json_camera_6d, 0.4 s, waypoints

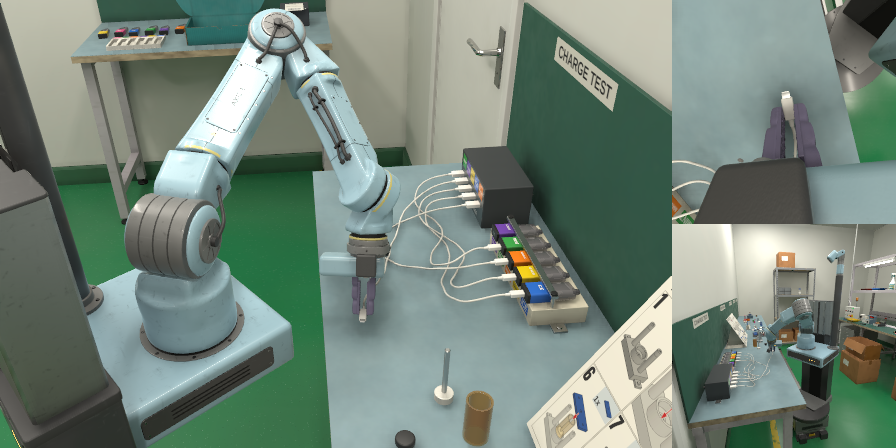R 51 137 1044, -2 99 14, -99 -3 11, 10. Base. Camera 1525, -3 -84 -54
{"arm": {"position": [0.051, 0.137, 1.044], "rotation": [-0.112, 0.134, -0.985, -0.994, -0.033, 0.108], "gripper": 0.010}, "base": [0.000, 0.000, 0.000]}

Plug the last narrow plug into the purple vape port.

{"arm": {"position": [0.088, 0.073, 1.057], "rotation": [0.283, 0.097, -0.954, -0.943, 0.208, -0.258], "gripper": 0.000}, "base": [0.000, 0.000, 0.000]}
